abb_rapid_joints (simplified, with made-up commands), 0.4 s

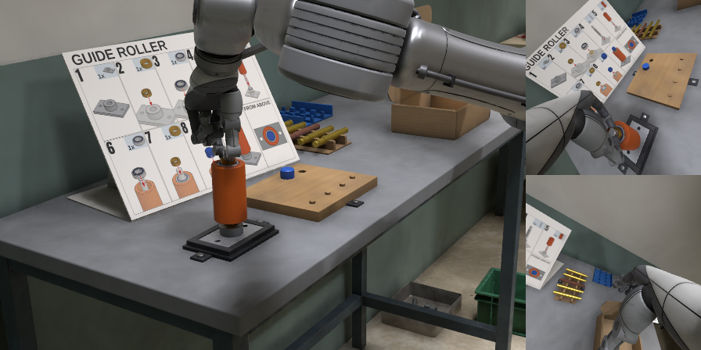R joints 105 61 -58 91 -100 101 -120, 608 -161 326, 0 0 -100, 98 -18 0, 104, tips 9 -10 133, 25 112 135, 7 113 135, -11 113 131. L joints 89 100 -80 122 98 -63 23, 539 411 129, -20 8 -98, -91 34 22, 6, tips 17 -35 121, 19 -66 123, 7 -49 69, -11 -46 61. Torso joints 582. Camera -243 1112 446, 67 -67 -31, -71 -70 -4
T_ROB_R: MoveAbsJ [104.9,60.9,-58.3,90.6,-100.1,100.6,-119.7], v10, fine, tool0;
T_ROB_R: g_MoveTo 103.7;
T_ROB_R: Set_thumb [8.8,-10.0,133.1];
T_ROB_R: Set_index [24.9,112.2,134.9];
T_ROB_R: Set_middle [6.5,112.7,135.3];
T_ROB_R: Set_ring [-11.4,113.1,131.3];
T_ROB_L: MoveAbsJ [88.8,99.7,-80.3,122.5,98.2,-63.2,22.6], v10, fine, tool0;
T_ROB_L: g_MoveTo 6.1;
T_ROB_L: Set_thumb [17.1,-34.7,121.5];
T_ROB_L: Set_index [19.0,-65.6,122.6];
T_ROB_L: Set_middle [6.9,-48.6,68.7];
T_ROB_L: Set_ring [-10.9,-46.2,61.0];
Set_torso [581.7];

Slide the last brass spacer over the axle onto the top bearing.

T_ROB_R: MoveAbsJ [105.0,60.6,-58.5,89.9,-100.2,100.6,-120.1], v10, fine, tool0;
T_ROB_L: MoveAbsJ [87.2,99.3,-81.3,122.7,97.0,-61.7,22.8], v30, fine, tool0;
T_ROB_L: g_MoveTo 0.0;
T_ROB_L: Set_thumb [20.0,-63.6,109.7];
T_ROB_L: Set_index [23.7,-40.8,108.2];
T_ROB_L: Set_middle [6.9,-48.5,68.1];
T_ROB_L: Set_ring [-10.9,-45.9,61.3];
Set_torso [580.2];
